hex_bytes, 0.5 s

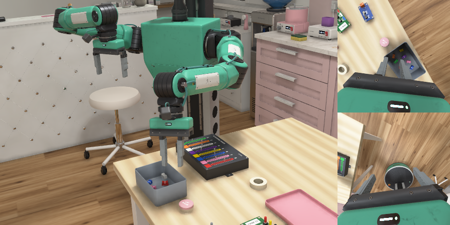R -233 367 1397, 0 100 0, -86 0 51, 110. L -20 508 944, -3 96 -27, -95 6 30, 34. Camera 1414, -2 36 93, 100 6 0

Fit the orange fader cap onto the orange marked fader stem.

8008008008008008000007D880B896800800800E01
